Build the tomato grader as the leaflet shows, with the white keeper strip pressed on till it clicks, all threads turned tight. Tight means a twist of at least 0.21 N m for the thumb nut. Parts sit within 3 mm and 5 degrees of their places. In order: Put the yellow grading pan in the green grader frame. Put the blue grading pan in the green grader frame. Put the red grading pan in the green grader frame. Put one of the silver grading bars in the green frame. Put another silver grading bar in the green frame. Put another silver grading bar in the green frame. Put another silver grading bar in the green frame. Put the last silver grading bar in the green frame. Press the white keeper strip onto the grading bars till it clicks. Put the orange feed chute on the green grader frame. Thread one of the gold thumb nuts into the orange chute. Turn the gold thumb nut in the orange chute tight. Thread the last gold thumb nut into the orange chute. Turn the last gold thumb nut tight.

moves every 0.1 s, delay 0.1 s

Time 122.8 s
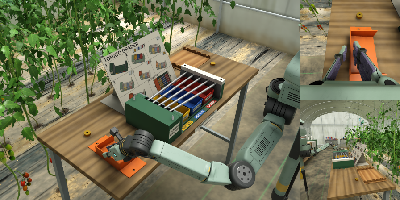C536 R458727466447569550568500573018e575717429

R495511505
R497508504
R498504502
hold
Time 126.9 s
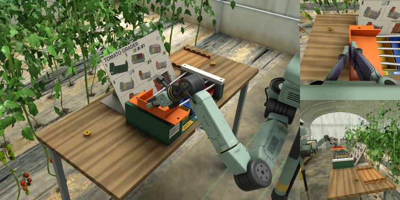C536 R500692500444569547565500576003e584706420

R491501522
R492503523
R494505519
R495507513
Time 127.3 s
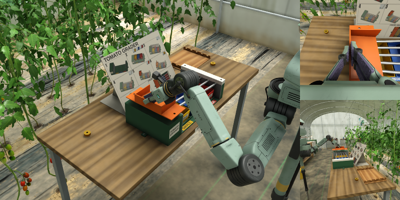C536 R497693509445569547565499576003e578704423

R497508507501501500500
R499507502
R501505500
hold
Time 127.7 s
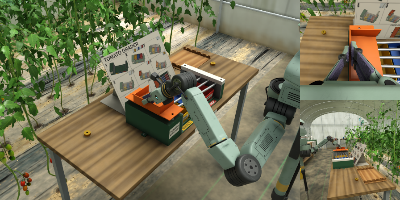C536 R495696511445569548565499576003e576706425

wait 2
R500500500
R500502500
R500503499
R500503499
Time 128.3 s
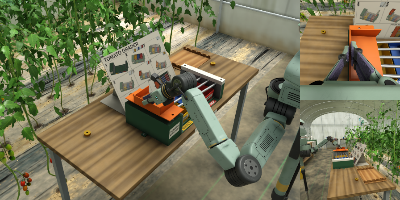C536 R496697511445569548565499576003e577706425

R500503500
R500504500
R500504500
R500504500
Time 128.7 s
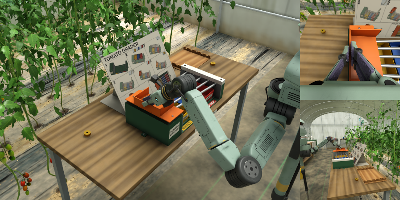C536 R496699511445569548565499576003e577707424

R501504500
R501504500
R500504500
R500505500
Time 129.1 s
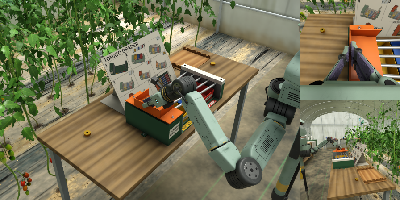C536 R496701511445569548565499576003e578709424

hold
R500501500
hold
hold
R500501500499500500510
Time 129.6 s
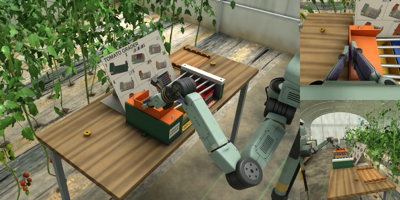C536 R496702511445569548565499576003e578710424

hold
hold
hold
R503493498
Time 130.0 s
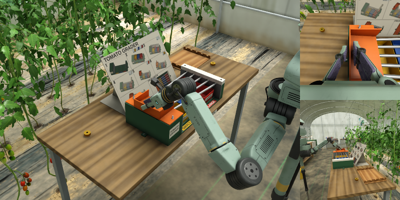C536 R496702511445569548565500576016e578709424

R508483493
R505473489498500497528
R492466488494499493500
R477475491491500489500
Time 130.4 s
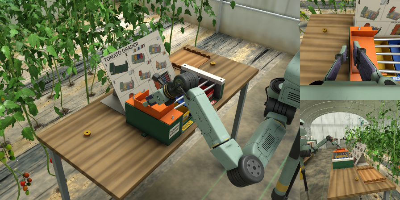C536 R497694508447571546565499576019e578705423

R466496494489500487500
R460515494488500485500
R462523495487500485500
R466526495487499486500
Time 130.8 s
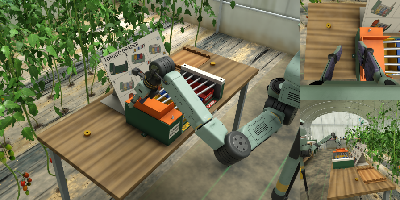C536 R483693505464587533565498576044e566688433

R469528496487499487500
R470531496487499486500
R472535496487499486500
R476540496488500487500
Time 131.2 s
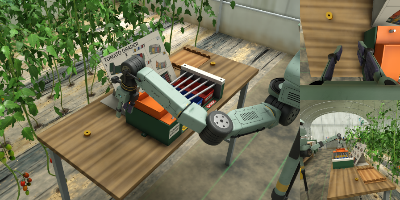C536 R470705504483597516565499576044e555680450

R481545497488500488500
R487542498490500491500
R494532499494500495500
R498521498497500498500
